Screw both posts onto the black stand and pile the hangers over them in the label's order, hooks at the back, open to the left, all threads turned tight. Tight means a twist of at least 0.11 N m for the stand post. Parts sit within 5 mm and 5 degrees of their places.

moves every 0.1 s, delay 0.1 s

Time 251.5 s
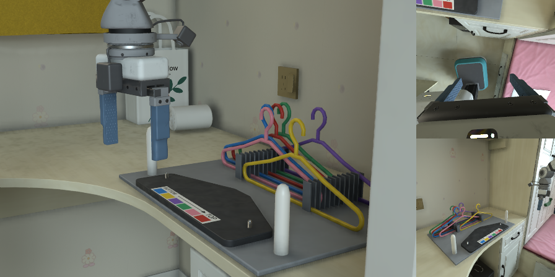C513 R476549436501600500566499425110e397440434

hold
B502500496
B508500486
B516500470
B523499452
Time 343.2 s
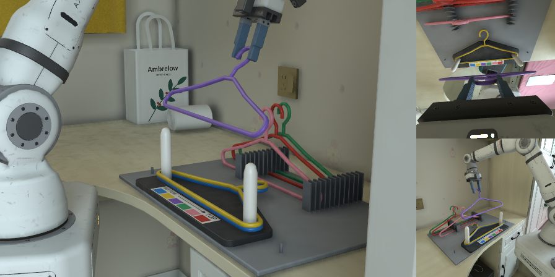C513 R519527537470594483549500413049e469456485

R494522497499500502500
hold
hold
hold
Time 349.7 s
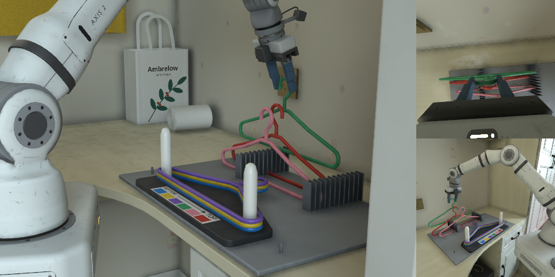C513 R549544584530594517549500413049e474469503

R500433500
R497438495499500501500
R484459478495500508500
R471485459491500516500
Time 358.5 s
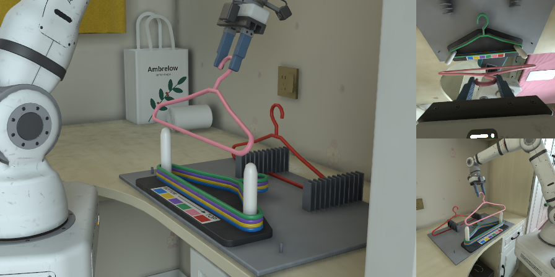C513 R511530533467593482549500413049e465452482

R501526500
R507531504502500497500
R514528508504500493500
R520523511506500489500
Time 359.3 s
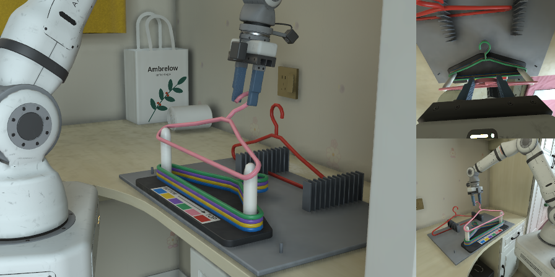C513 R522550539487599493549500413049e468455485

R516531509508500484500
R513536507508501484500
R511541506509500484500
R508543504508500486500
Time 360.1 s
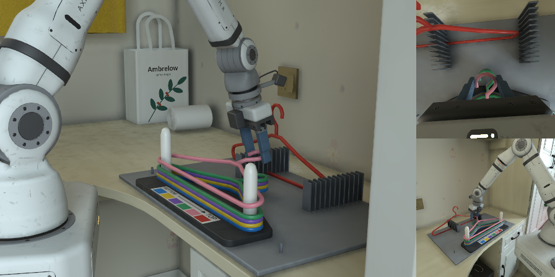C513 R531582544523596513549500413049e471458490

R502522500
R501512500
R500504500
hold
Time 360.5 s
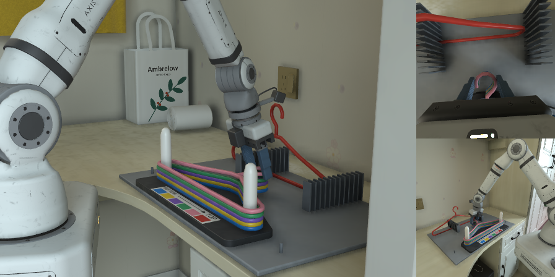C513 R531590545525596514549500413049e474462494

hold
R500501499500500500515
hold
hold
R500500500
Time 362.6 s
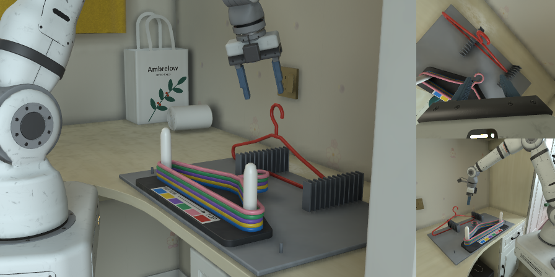C513 R534546554525596514596478484064e462452483

R506500519488450494500
R506500519488450494500
R507500519487450493500
R507500519488450493500
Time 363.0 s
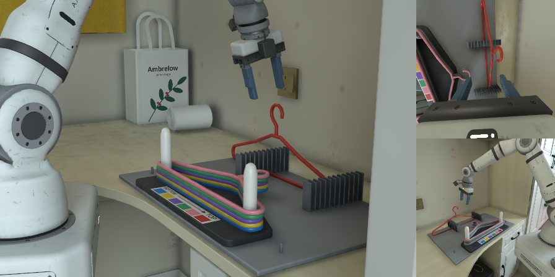C513 R536546562523596513579473556064e465455489

R507500519488450494500
R506500519488450494500
R506500519488450494500
R506500519488450494500
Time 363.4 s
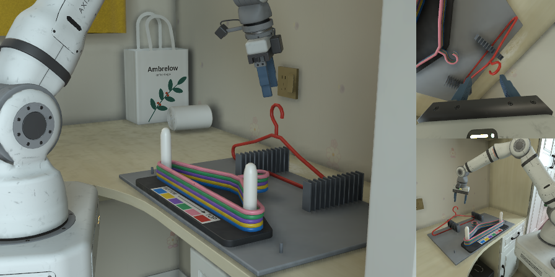C513 R539546570523596513518483597064e468460495

R506503516489454495500
R504509512491460495500
R503510508494472497500
R501505503498487498500
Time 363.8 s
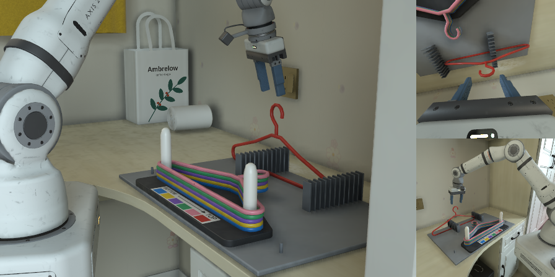C513 R541549577523597512457499590064e471465500

hold
R499499499500500500500
R500499500
hold
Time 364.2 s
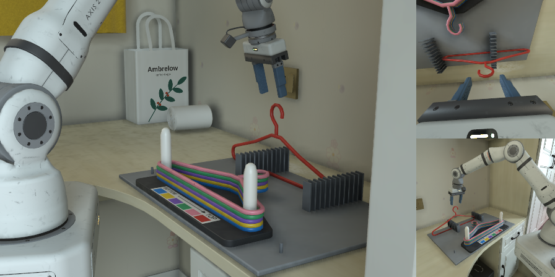C513 R541549577523597513451500587064e472465501

R502507501
R504519503
R506530504
R507532504
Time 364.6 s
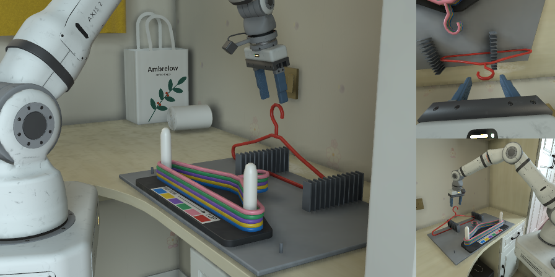C513 R542555578522597512451500587064e473467502

R506523502500500500460
R503511501500500500460
R501502500500500500460
hold
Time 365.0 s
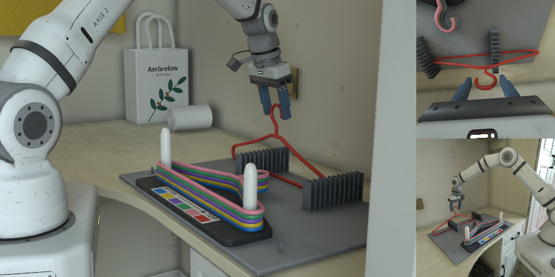C513 R544563579522597512451500587059e476472505

R500499500500500500460
R500500500501500500490
R499492500501500500490
R499479500500500500490
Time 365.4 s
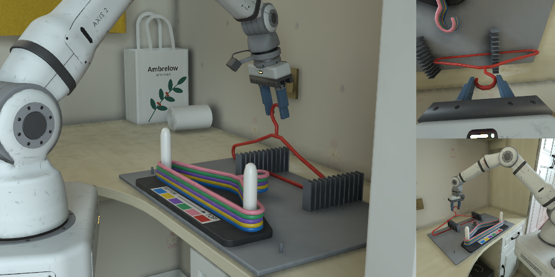C513 R544563579522597512451500587049e476472505

R500461501
R500447500
R500439500
R500437500
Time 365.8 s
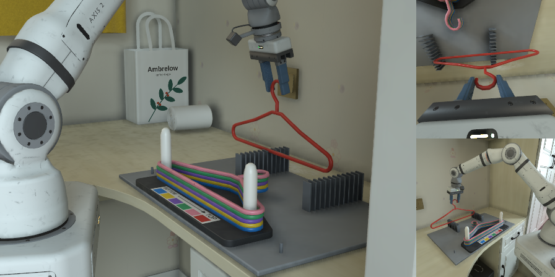C513 R544545579522597512451500587049e474468502

R497440497500503500500
R490447490500509500500
R480462479500520500500
R469481468500533500500
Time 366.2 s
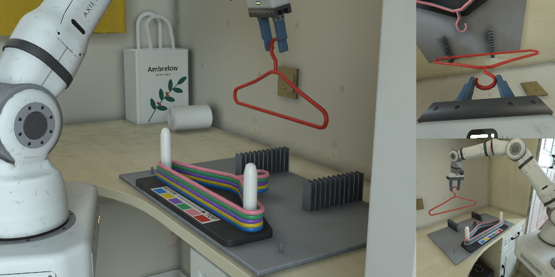C513 R542521576523597510460500592049e470463498

R464495462499543500500
R466500462499548500500
R470502464499549500500
R472503465499550500500
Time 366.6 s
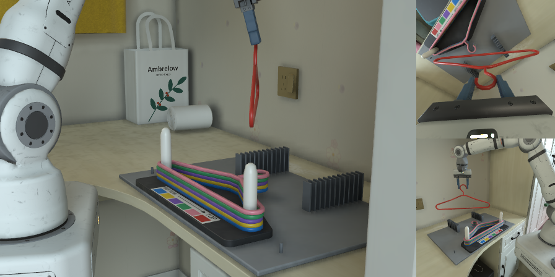C513 R528519561525597495521499598049e460454489

R473503466499549500500
R475503468499548500500
R478503470499549501500
R480504472500550501500
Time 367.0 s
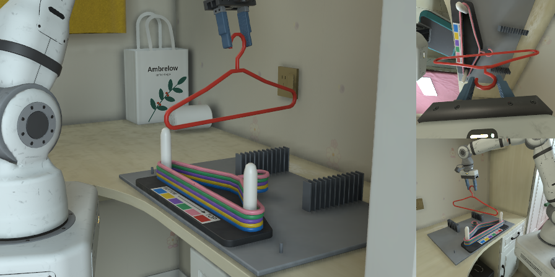C513 R517520547516597479580500560049e455450484

R482504474500550500500
R482503475499549500500
R482502477499549501500
R482500478499548501500
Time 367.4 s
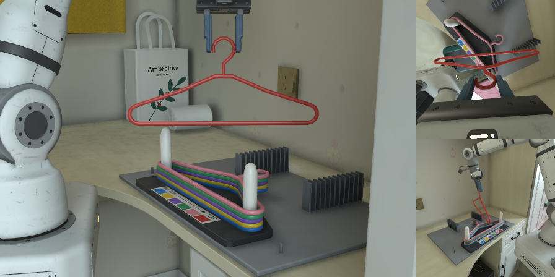C513 R509522536498597474600500492049e454448480

R482496481497545502500
R482493485495542503500
R482492490494539505500
R483493491494537505500
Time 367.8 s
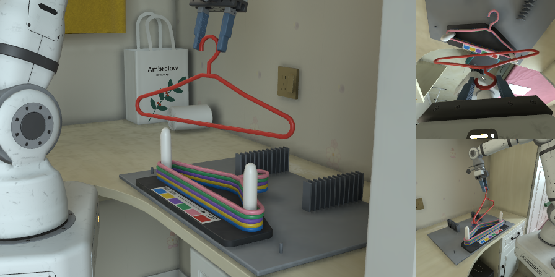C513 R502520528479595477575501433049e453446474

R487501493496529504500
R492515496498515502500
R497519499
R499511500
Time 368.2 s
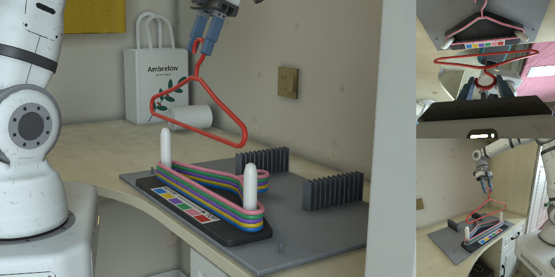C513 R497523526467593482548500412049e453445472

R500502500
hold
hold
hold
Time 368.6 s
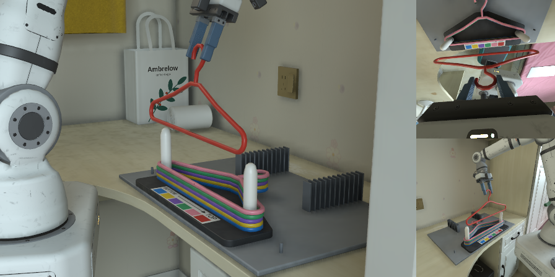C513 R497524526467593482549500413049e453446472

R501514500
R504527502
R513529506501500498500
R522523511503500495500
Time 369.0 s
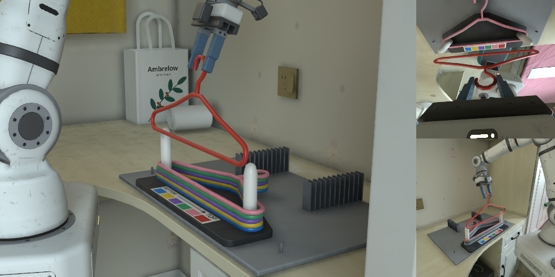C513 R498532526468593482549500413049e455446474

R528517515504500492500
R531515517505500490500
R531516517506500489500
R530519516506500489500
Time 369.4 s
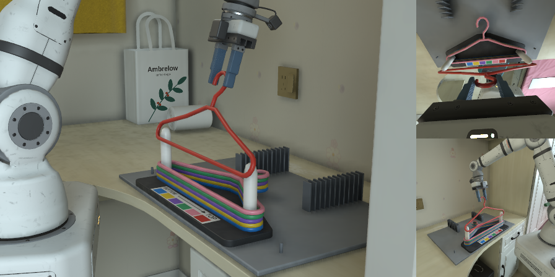C513 R510539533478597487549500413049e460450479

R527523515506500489500
R525527514506500489500
R522529512506500489500
R520531510506500488500
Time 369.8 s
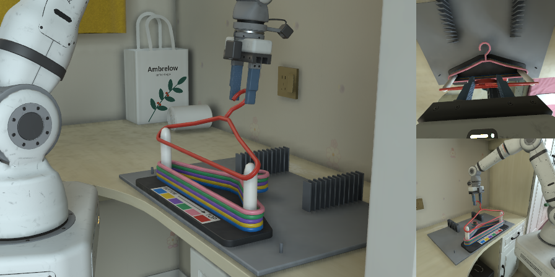C513 R521549539492600496549500413049e464452482

R517535509506500486500
R515539508507500485500
R512543506508500485500
R509547504508500485500
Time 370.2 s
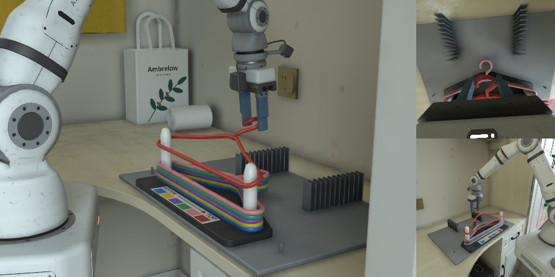C513 R528565543511599506549500413049e467454485

R506545503506500488500
R505541503504500492500
R504533502
R502525500
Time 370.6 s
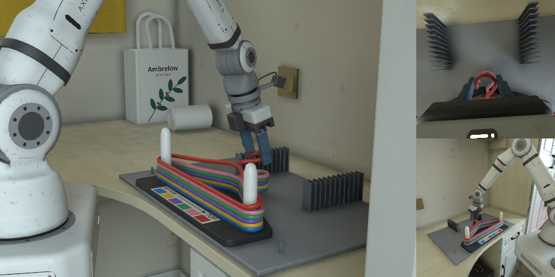C513 R531583544525596514549500413049e471459490

R500513499500500499500
R500505500
hold
hold
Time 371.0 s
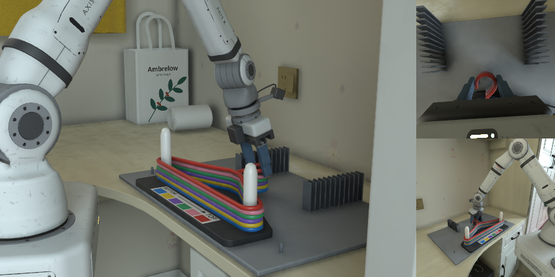C513 R531588544526596514549500413049e473461493

R500501500500500500515
hold
hold
hold
hold
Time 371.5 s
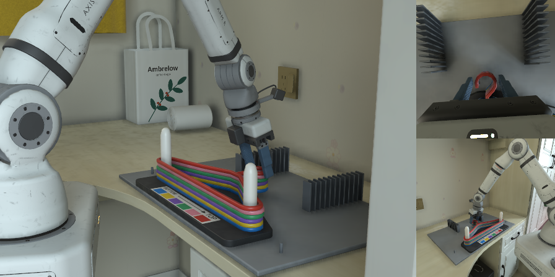C513 R531588545525596514549500413063e474462493

hold
R500498500500500500516
R498486499499500502500
R496471498497500505500
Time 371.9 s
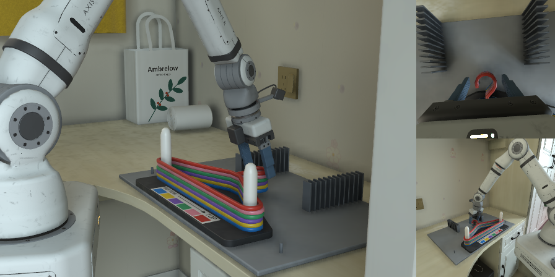C513 R531588544525596514549500413077e473462493

R492458496496500507500
R487453493496500508500
R480452489496500508500
R475453486496500508500
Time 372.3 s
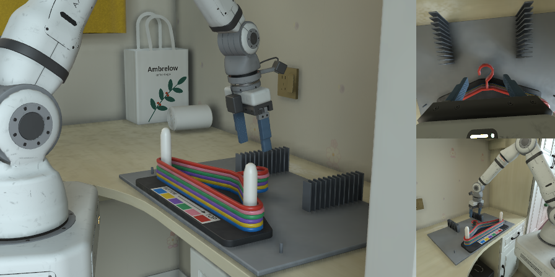C513 R527570542516598509549500413080e467455487

R473455485495500509500
R473458486495500509500
R477465488496500507500
R483474491497500506500
